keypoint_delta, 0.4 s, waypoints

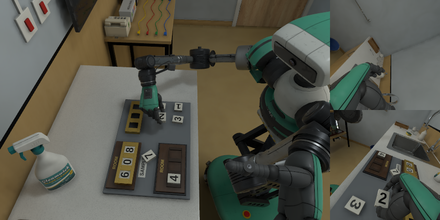R -16 752 609, 32 95 -3, -16 2 -99, 25, tips 15 19 124, 15 74 125, 6 44 66, -10 40 58, -21 40 53. L 107 326 104, -98 -8 -20, -17 -30 94, 96, tips 15 12 123, 21 -106 124, 4 -106 125, -13 -107 122, -28 -104 102. Base. Camera 823, 0 76 65, 100 0 0

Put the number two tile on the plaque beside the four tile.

R524498457495500441472499483t501510498i501489498m500501497r499501498l500501499 L500500500 B500500500
